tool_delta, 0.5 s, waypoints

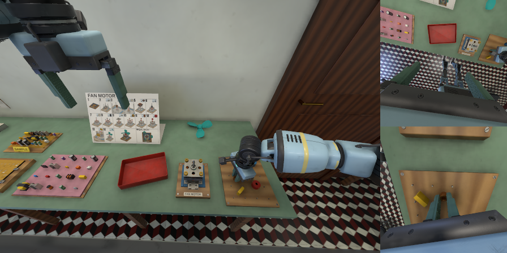R 211 563 278, 1 100 0, -23 0 97, 16. L -201 143 238, 0 100 0, 100 0 -3, 110. Base. Head 2 42. Camera 606, 0 67 74, 100 0 0

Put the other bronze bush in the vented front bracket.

R631544360500500479495 L500500500 B500500500
